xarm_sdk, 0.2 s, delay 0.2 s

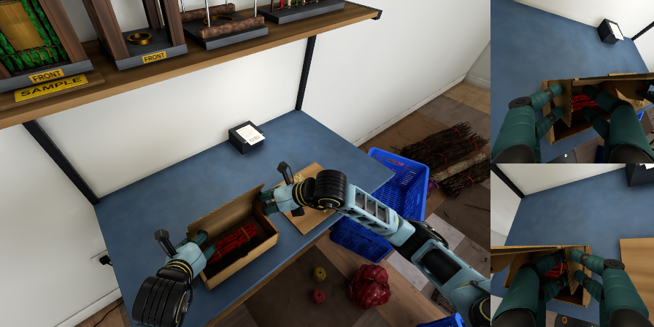R 550 -157 164, 62 29 -73, 9 -95 -31, 0, tips 19 -11 129, 19 4 126, -19 10 129, -19 -6 127. L 548 64 164, 56 -47 -68, -23 -88 42, 28, tips 19 22 131, 19 -22 131, -19 -20 130, -19 22 131. Base. Camera 271 112 743, 55 -40 -74, -58 -81 0
right.set_servo_cartesian([549.6, -157.1, 163.7, -157.3, -37.9, -9.0])
right.set_gripper_position(0)
right.move_thumb(18.5, -10.7, 129.4)
right.move_index(18.6, 3.9, 126.3)
right.move_middle(-18.6, 9.6, 129.3)
right.move_ring(-18.6, -5.9, 127.0)
left.set_servo_cartesian([548.1, 64.0, 164.4, 148.5, -37.2, 5.7])
left.set_gripper_position(214)
left.move_thumb(18.5, 22.0, 131.3)
left.move_index(18.6, -22.2, 131.3)
left.move_middle(-18.6, -20.4, 130.4)
left.move_ring(-18.6, 21.7, 131.2)
base.move(0.0, 0.0, 0.0)

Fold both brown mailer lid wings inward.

right.set_servo_cartesian([529.3, -154.2, 139.9, -153.9, -53.5, -10.9])
right.move_thumb(18.5, -6.8, 128.1)
right.move_index(18.6, 0.6, 125.8)
right.move_middle(-18.6, 0.1, 125.3)
right.move_ring(-18.6, 5.4, 120.5)
left.set_servo_cartesian([527.6, 63.6, 141.6, 145.7, -52.8, 7.3])
left.set_gripper_position(211)
left.move_thumb(18.5, 21.6, 131.3)
left.move_index(18.6, -22.2, 131.5)
left.move_middle(-18.6, -18.9, 130.0)
left.move_ring(-18.6, 22.2, 131.4)
